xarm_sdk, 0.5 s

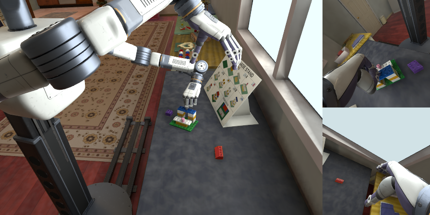R 616 73 493, 0 0 -100, 100 0 0, 96, tips 15 -12 123, 21 106 124, 4 106 125, -13 107 122, -28 104 102. L 474 407 82, -3 -16 -99, 20 97 -17, 0, tips 21 -44 81, 18 -45 124, 6 -44 75, -10 -40 66, -22 -39 60. Base. Camera 663 -511 734, -28 77 -57, 95 31 -6
right.set_servo_cartesian([615.7, 73.2, 493.0, 179.8, -0.2, 90.0])
right.set_gripper_position(850)
right.move_thumb(14.9, -12.0, 123.1)
right.move_index(21.1, 105.6, 124.2)
right.move_middle(3.9, 106.3, 125.3)
right.move_ring(-12.6, 106.7, 121.6)
right.move_little(-28.1, 104.4, 102.2)
left.set_servo_cartesian([474.4, 406.7, 82.0, -170.5, 0.0, 168.5])
left.set_gripper_position(0)
left.move_thumb(21.4, -43.7, 80.5)
left.move_index(17.9, -45.4, 123.6)
left.move_middle(5.9, -43.6, 74.5)
left.move_ring(-9.9, -40.3, 66.3)
left.move_little(-22.3, -38.9, 59.6)
base.move(0.0, 0.0, 0.0)

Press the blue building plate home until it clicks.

right.set_servo_cartesian([619.9, 76.3, 490.8, 180.0, 0.0, 90.0])
left.set_servo_cartesian([475.5, 408.2, 79.0, -170.8, -0.3, 168.5])
left.move_thumb(21.2, -44.6, 80.6)
left.move_index(16.7, -48.6, 124.5)
left.move_middle(6.0, -44.0, 74.3)
left.move_ring(-9.9, -40.3, 66.2)
left.move_little(-22.3, -39.1, 60.1)
base.move(0.1, -0.2, 0.0)
